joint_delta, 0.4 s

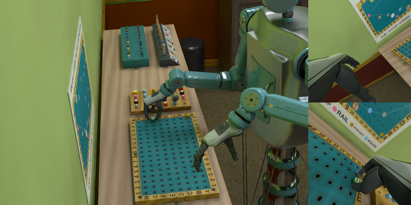R joints 0 14 11 101 6 -62 13, 441 -390 46, 6 -2 -100, 94 -33 6, 11, tips 15 28 125, 15 64 126, 7 44 64. L joints 88 84 -80 129 66 -69 50, 416 344 328, 0 0 -100, -100 0 0, 96, tips 15 12 123, 21 -106 124, 4 -106 125. Torso joints 440. Base. Camera 815 1382 1189, -18 -84 -51, -97 25 -6

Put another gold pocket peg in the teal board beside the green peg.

R494539533535554460482507t500496500i500506500m500500507 L500500500501500499501500 B500500500
